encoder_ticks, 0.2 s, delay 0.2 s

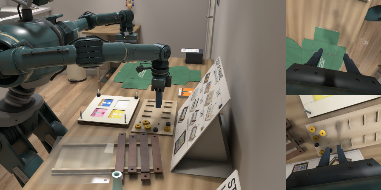R joints 100 5 -109 62 -72 79 -125, 545 -9 91, -1 0 -100, 2 100 0, 23. L joints 140 90 -127 123 -84 101 -57, 327 397 156, 0 0 -100, -100 0 0, 67. Torso joints 327. Base. Camera 660 -1060 588, -16 90 -40, 99 17 0
3186,2105,811,2757,1226,2951,626,23,3639,3076,602,3442,1096,3195,1397,67,327,0,0,2048

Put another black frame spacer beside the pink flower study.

3131,2074,800,2598,1222,2952,512,23,3640,3076,604,3442,1098,3197,1397,67,326,0,0,2048
